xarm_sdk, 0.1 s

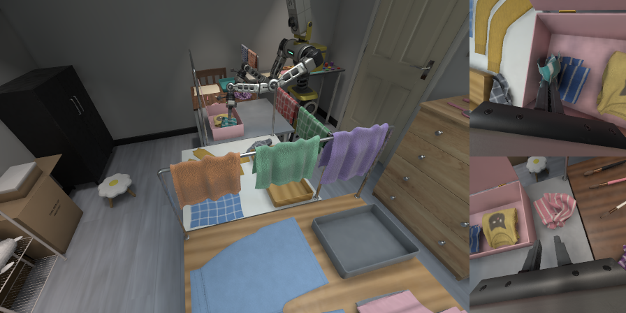R 522 -174 960, 57 0 -82, -1 -100 -1, 26. L 629 210 908, 20 39 -90, -1 -91 -40, 3. Base. Camera 812 1452 1583, -12 -76 -64, -98 21 -6
right.set_servo_cartesian([522.4, -173.6, 959.9, -179.6, -34.9, -0.7])
right.set_gripper_position(197)
left.set_servo_cartesian([629.1, 209.6, 907.6, -155.8, -10.3, -4.9])
left.set_gripper_position(20)
base.move(0.0, 0.0, 0.0)

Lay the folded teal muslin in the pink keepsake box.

right.set_servo_cartesian([522.5, -173.5, 959.6, -179.6, -34.8, -0.7])
left.set_servo_cartesian([628.5, 197.0, 900.9, -156.1, -10.7, -5.2])
left.set_gripper_position(25)
base.move(-0.2, 0.0, 0.0)
